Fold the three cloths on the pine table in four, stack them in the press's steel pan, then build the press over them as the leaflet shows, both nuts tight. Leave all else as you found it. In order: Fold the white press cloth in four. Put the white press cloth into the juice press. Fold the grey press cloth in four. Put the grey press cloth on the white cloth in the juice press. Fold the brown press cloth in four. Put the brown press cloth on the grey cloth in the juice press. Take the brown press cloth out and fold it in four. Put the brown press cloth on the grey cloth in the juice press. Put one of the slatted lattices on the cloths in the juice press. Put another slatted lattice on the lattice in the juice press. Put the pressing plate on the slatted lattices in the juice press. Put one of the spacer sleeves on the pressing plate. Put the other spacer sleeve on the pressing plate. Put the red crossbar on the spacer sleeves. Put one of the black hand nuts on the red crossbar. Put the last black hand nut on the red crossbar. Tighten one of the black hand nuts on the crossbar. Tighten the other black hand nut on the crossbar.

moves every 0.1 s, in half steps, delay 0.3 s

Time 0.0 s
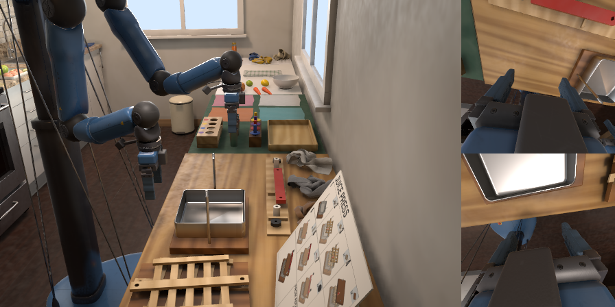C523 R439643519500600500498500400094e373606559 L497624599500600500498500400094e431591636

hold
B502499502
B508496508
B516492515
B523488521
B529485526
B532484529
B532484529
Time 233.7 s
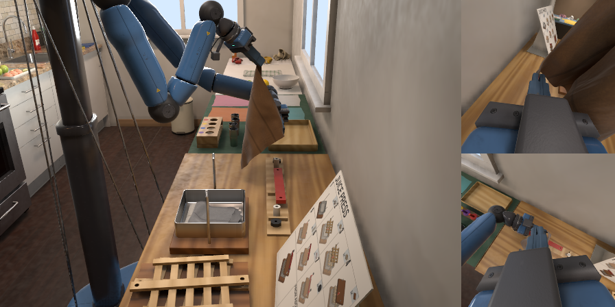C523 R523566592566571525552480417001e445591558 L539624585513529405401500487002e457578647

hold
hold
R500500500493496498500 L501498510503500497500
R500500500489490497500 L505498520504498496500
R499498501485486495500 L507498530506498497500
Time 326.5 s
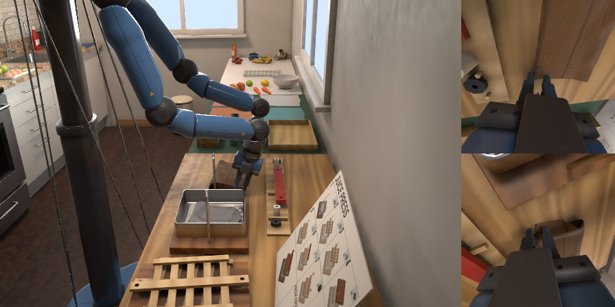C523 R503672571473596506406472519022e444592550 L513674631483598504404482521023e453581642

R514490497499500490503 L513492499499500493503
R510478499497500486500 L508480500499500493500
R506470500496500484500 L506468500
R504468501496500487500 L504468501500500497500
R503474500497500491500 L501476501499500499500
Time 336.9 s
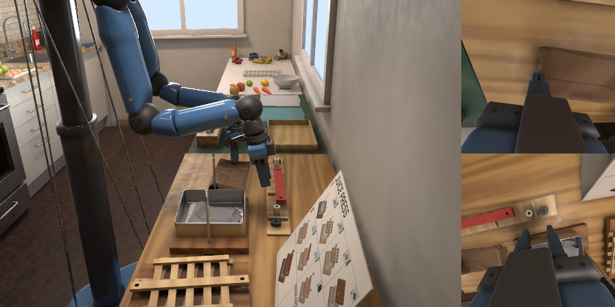C523 R522640522521598499489502401035e433595541 L498671629499600492482492402003e422594648

L496462484503500500500
L495462483
L495462477
L495464472503500500500
L494466467
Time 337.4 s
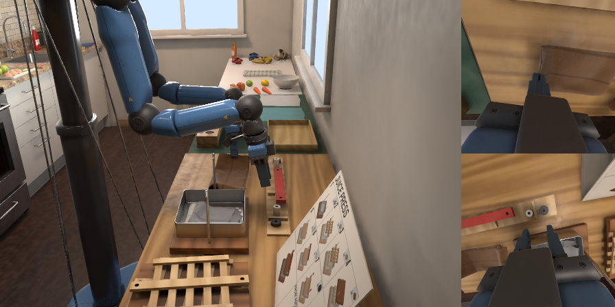C523 R522640522521598499489502401035e433595541 L498662625499600494482494402003e421594647

L494470465503500500500
L494476462503500500500
L494480462504500499500
L492484460506500500500
L492486457506500500500
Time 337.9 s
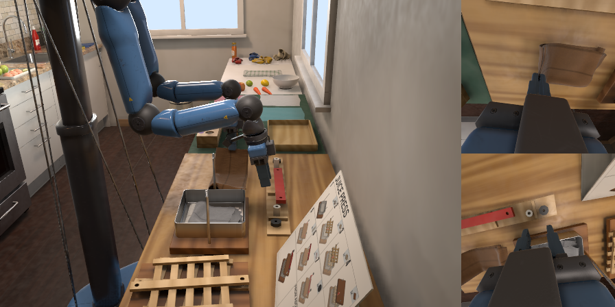C523 R522640522521598499489502401035e433595541 L496653618500600496482496402003e421594645

L492490455504500499500
L491496456504500499500
L492502457506500500500
L492506457506500500500
L492510457506500497500
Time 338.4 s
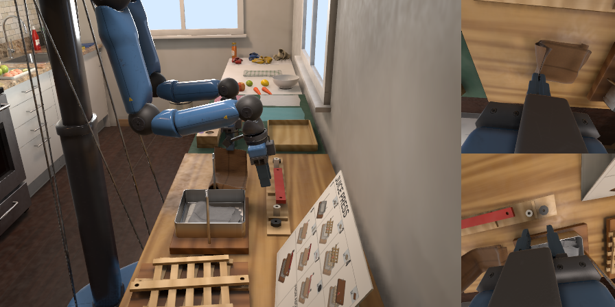C523 R522640522521598499489502401035e433595541 L494649606500600501482501402003e423594642

L492514457506500497500
L491516459506500500500
L491518462506500500500
L494522462504500499500
L494526465504500499500
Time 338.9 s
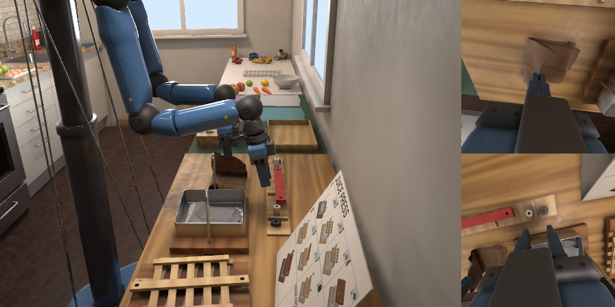C523 R522640522521598499489502401035e433595541 L492651594502600507482507402003e426592636

L495528466504500499500
L494530467504500499500
L493530470
L493532470
L495530474
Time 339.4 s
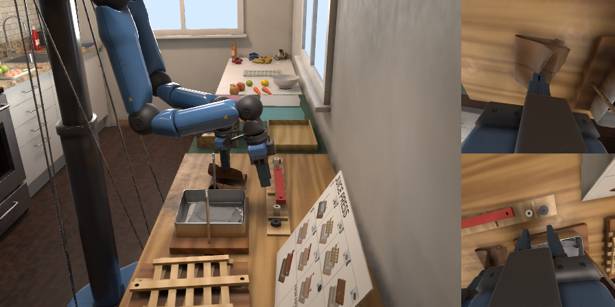C523 R522640522521598499489502401035e433595541 L490659583502599513483513402003e430589627

L496526479
L496522484
L497516489
L499508493
hold
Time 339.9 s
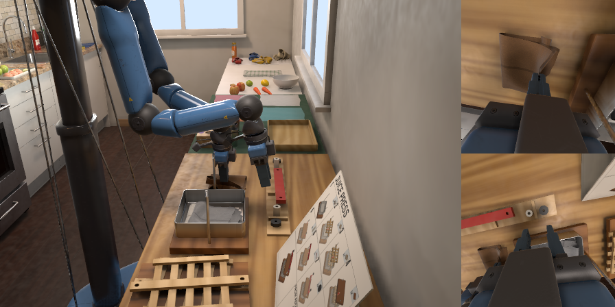C523 R522640522521598499489502401035e433595541 L489667577502599513483514402003e433586622

hold
hold
hold
hold
hold
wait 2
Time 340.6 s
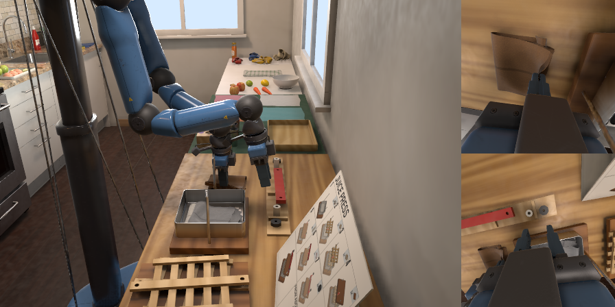C523 R522640522521598499489502401035e433595541 L489669575502599513483513402003e434585621

hold
L499504496
L499508493500500500510
L499510490497500500505
L497508489493500501516
L497508489490500501500
L497504489489500503512
L497502483487500501500
L495500480487500501504
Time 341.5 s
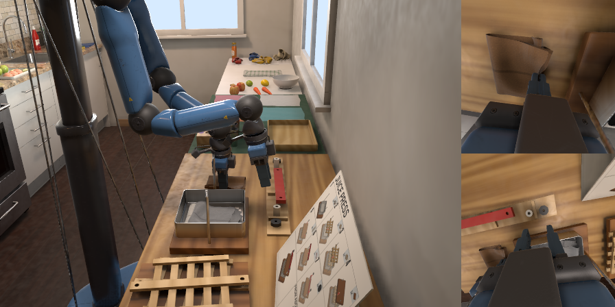C523 R522640522521598499489502401035e433595541 L488671573502599511483511402010e434585620

L496490487491500503500
L500480497
L501472504
L500464508
L500464508
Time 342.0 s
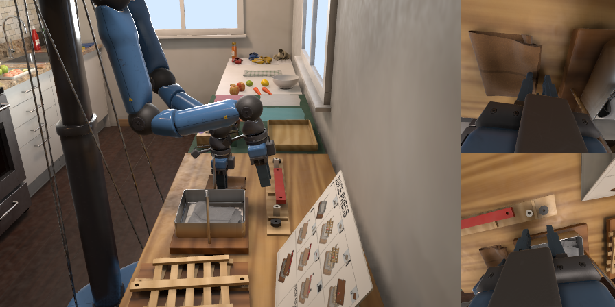C523 R522640522521598499489502401035e433595541 L488670569500600500483500402023e433586622

L501472507
L501486504
hold
hold
L504488516500504497500
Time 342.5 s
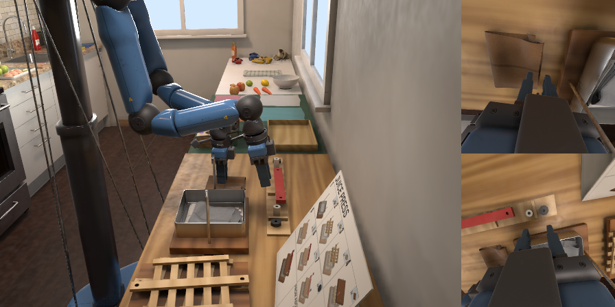C523 R522640522521598499489502401035e433595541 L488662570500600500483500402023e431588625

L509474536500506497500
L515466553500508497500
L519462563500512494500
L523462570500514494500
R500498503500500500504 L527462577502514493500
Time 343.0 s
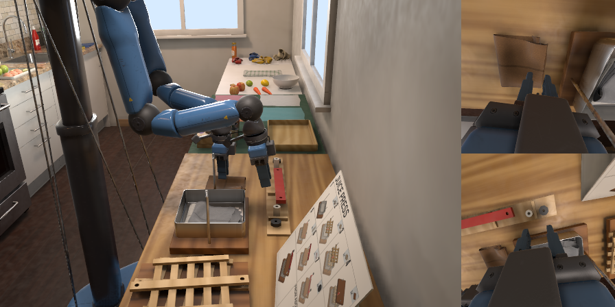C523 R522640522521598500489502401035e433595541 L489658575501600500479500402023e429590629

R498494513 L530466580503516492500
R497490528500500500506 L531468581503520492500
R496486545 L534470584503522492500
R495482558 L534474584503522492500
R493482568 L537476584504522490500
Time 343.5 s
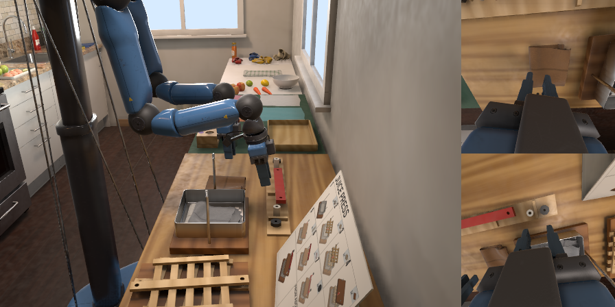C523 R522640524521598500489502401036e433595541 L496649594508600500468502405023e424593638

R490486573500500500504 L537478584504522490500
R489492575500500503500 L537482584504522490500
R486498578501502504500 L540482584504524490500
R483504583 L540484584507524490500
R477508589501502504504 L541484586507524490500
